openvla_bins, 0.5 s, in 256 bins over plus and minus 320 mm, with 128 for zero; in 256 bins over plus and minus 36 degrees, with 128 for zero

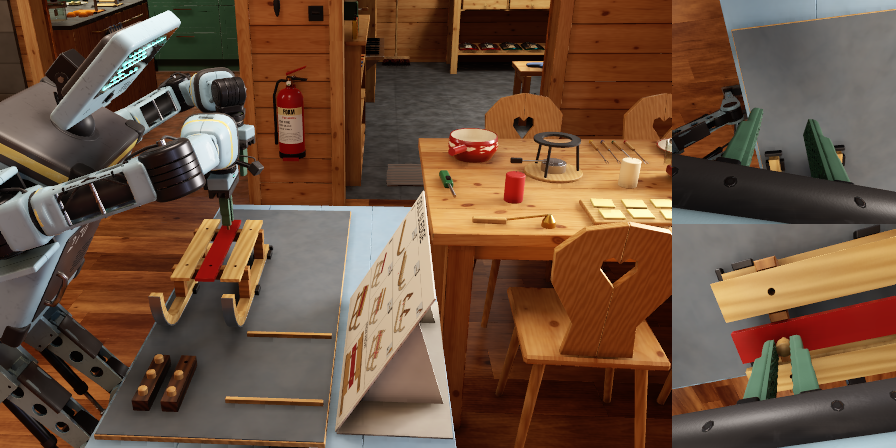R -254 -13 1563, 3 91 42, -6 42 -90, 14. L -268 -143 1761, 1 91 41, 92 16 -36, 44. Base. Camera 777, -1 -91 -42

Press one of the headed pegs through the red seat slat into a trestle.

128 129 129 128 128 128 0 128 128 128 128 128 128 101 128 128 128
